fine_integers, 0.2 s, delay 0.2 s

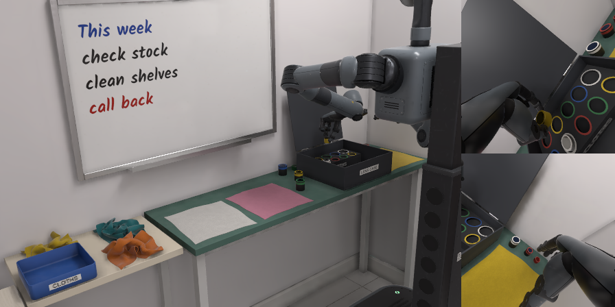R 424 -362 196, 0 0 -100, 100 0 0, 96, tips 17 -13 122, 29 106 123, 6 107 125, -18 107 121. L 490 -25 158, 11 27 -96, -98 18 -7, 14, tips 17 -25 123, 25 -65 125, 6 -45 64, -14 -42 57. Base. Camera -890 1463 740, 78 -54 -30, -58 -81 -5
42359,-36163,19588,22213,22211,-19,9600,1684,-1269,12194,2906,10595,12350,560,10699,12462,-1797,10678,12108,49025,-2487,15844,-18519,21939,1919,1363,1702,-2459,12334,2512,-6487,12515,560,-4459,6379,-1350,-4231,5685,0,0,0

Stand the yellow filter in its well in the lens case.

42342,-36161,19582,22214,22222,-5,9600,1682,-1267,12195,2905,10594,12350,560,10698,12462,-1797,10676,12109,46852,-10792,15659,-20084,20624,2104,0,1983,-3634,12056,2413,-5290,12185,560,-4467,6380,-1329,-4159,5754,3,0,4
